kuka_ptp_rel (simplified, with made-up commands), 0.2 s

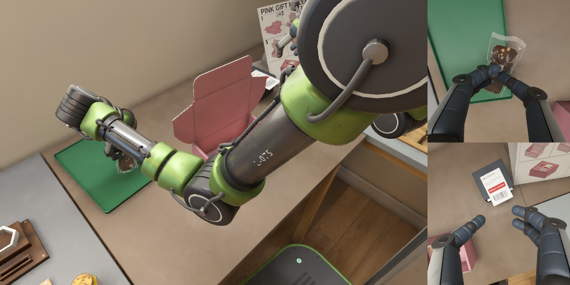R joints 11 3 132 42 -106 103, 506 -229 238, 41 -8 -91, -17 -98 0, 42, tips 0 -30 145, 12 29 146, -12 29 146. L joints 22 18 87 43 -108 73, 580 331 81, 21 -1 -98, -6 -100 0, 2, tips 0 6 145, 12 -6 148, -12 -19 145. Torso joints 675. Base. Camera -15 475 692, 55 -43 -72, -61 -79 1

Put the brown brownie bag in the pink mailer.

R: PTP_REL {A1 0.07, A2 -0.10, A3 0.18, A4 0.07, A5 -0.05, A6 0.00}
R: GRIP(42.7)
L: PTP_REL {A1 1.46, A2 -6.89, A3 13.06, A4 3.32, A5 0.54, A6 -0.42}
L: GRIP(0.0)
